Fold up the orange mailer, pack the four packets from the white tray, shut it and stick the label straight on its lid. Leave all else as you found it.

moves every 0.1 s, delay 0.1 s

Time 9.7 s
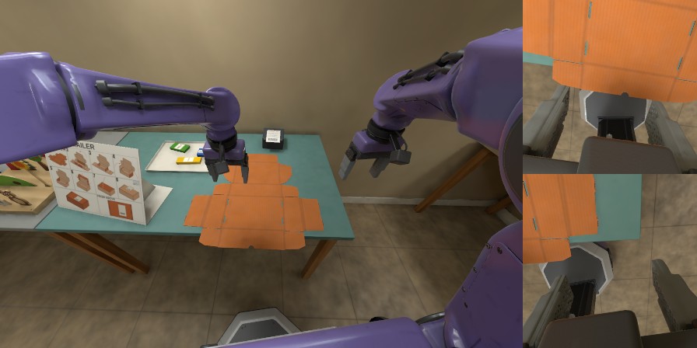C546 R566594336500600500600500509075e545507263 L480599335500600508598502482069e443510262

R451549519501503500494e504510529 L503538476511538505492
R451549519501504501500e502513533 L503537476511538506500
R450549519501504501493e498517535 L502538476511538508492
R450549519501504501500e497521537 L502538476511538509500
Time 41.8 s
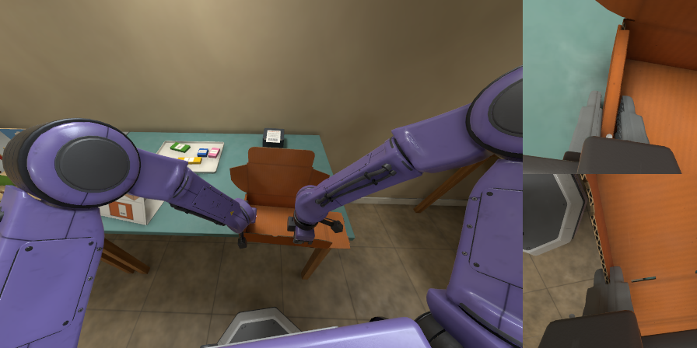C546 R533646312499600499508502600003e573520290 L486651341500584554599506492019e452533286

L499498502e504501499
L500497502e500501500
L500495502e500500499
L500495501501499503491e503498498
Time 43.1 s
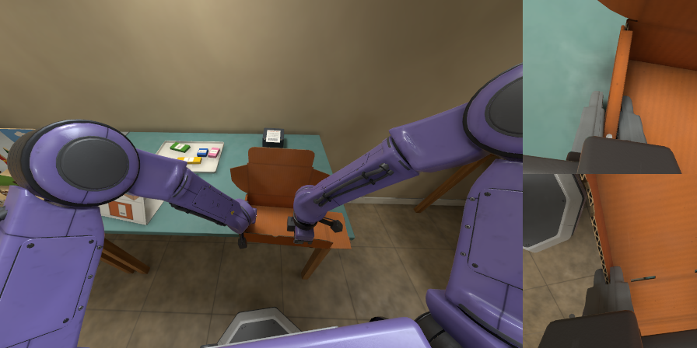C546 R533646312501600498509502600003e571520291 L486652342499584554599507491016e449535289

L498519501
L498514502501499502509
L498512502
L498511502502499501510
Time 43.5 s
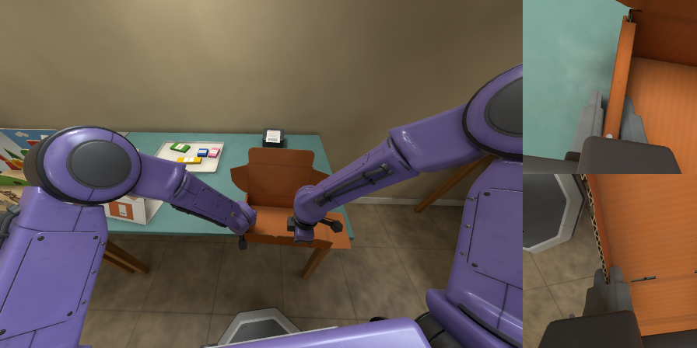C546 R533646312500600498509502600003e571520291 L485655342498585553599508492017e447538291

L498512502
hold
L498512503
L498512503
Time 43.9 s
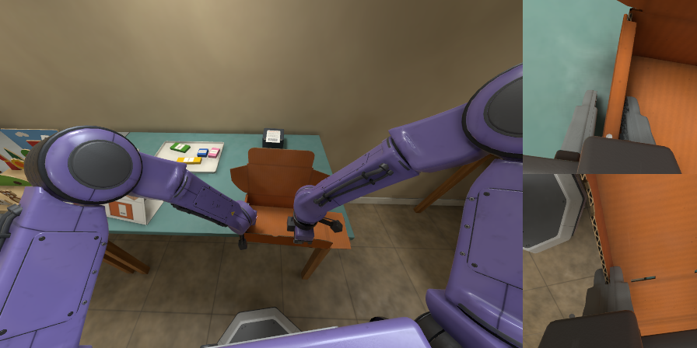C546 R533646312500600498509502600003e571520291 L485655342498585552599508492027e447538291

hold
hold
L498512503504499501495
hold
hold
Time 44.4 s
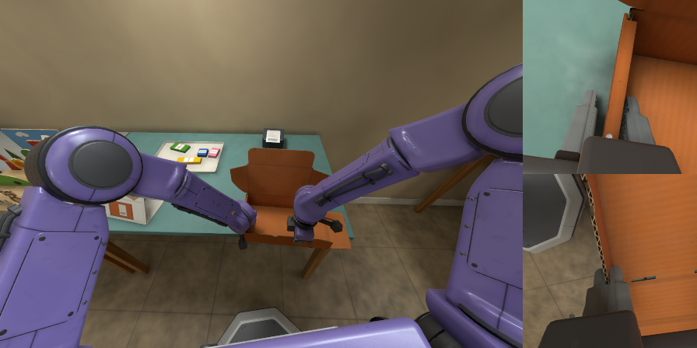C546 R533646312500600498509501600003e571520291 L485655342497585552599508492022e448538291

L498512503504499500503
hold
hold
hold
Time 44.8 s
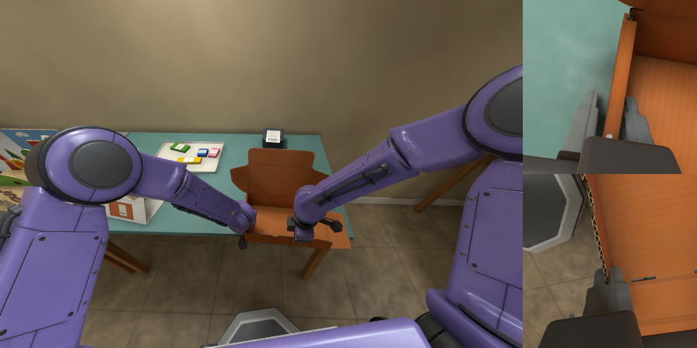C546 R533646312500600498509501600003e571520291 L485655342498585552599508492025e447538291

L498512503504499501500
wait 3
L499502503504499501503
L499494503502499501500
L499492499494499500500
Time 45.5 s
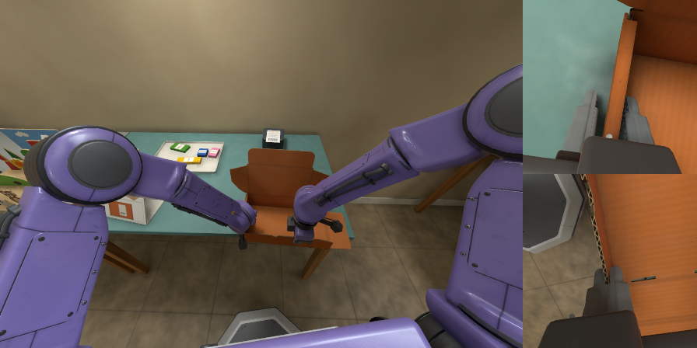C546 R533646311500600498509502600003e572520290 L485655341497586552599508492028e448537290

L500491494483498499500e484495499
L501493489474498498500e468506506
L502494487470498497496e458520512
L501496486468499497500e460529514
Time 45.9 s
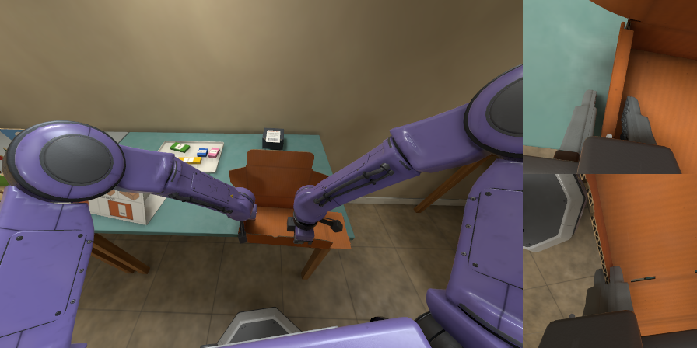C546 R533646311500600498508502600003e572520290 L485652338497596529600505492027e439538291

L501496486469499497500e470531513
L501496490478500498500e483523509
L501498495489500499484
hold
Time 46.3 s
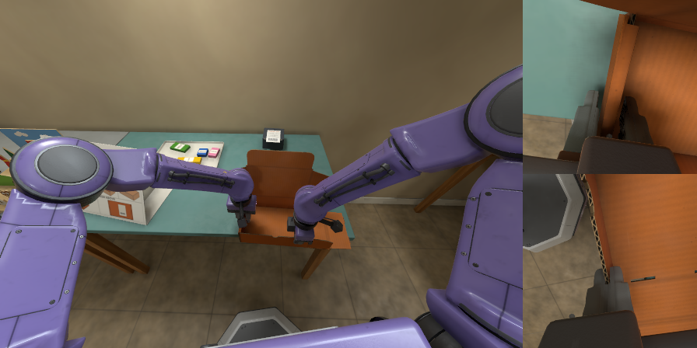C546 R533646311500600498508502600003e572520290 L486651334500600500600500492014e431547294

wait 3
L501501499
L501502499
hold
hold
R499502500500500501513
hold
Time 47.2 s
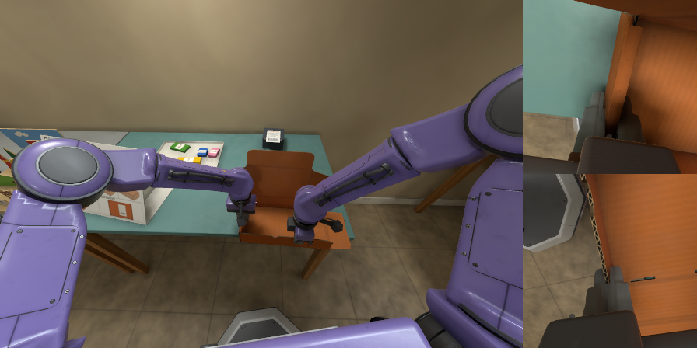C546 R533646311500600498508502600015e572520290 L486651334500600500600500492014e431547294

hold
L501502500
R503490500499504500500
R507472498499512500500
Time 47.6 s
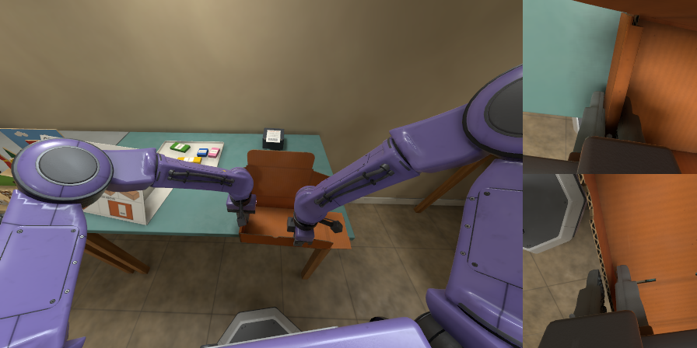C546 R533646311500600497509503600016e573520290 L486651334500600500600500492014e431547294

R512465496498522499496
R516473493497532499500
R519487491496538498500
R520495491496541498500
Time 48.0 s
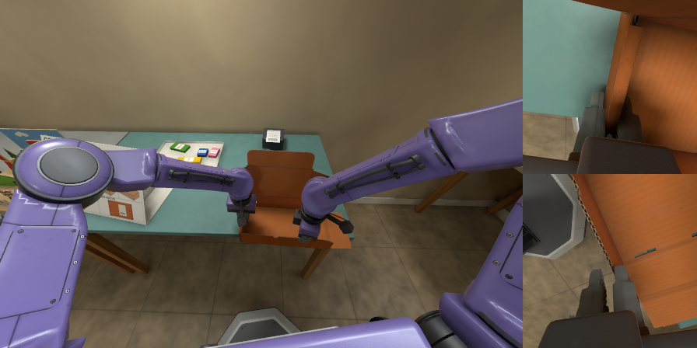C546 R538636309499600495541505591012e578514281 L486651334500600500600500492014e431547294

R521497490496541497497
R521497490496541497500
R522497490496541496500
R521497490496541496500e496493487
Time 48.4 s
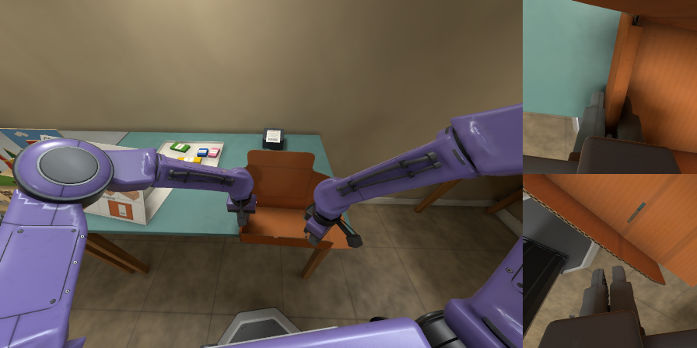C546 R546635306499600491580507560007e576511275 L486651334500600500600500492014e431547294

R521498490496541495493e495493488
R521499490496541495500
R520510492496538495500
R517526496497533495500
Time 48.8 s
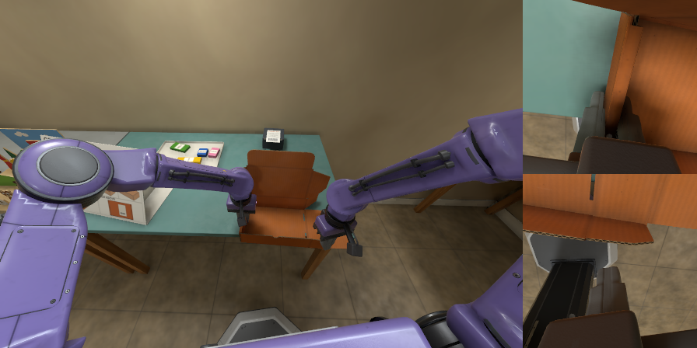C546 R553635302499599487599503514000e574509272 L486651334500600500600500492014e431547294

R515536505499524496500
R512533519504513498500
R507521530506505499500
R498509536
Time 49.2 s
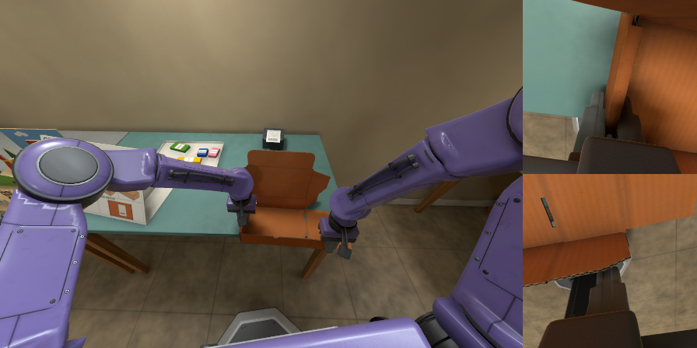C546 R557646307499599489600500492000e570514282 L486651334500600500600500492014e431547294

R488502535501500500500
R478500534
R473500531499499500500
R471502530499499500500
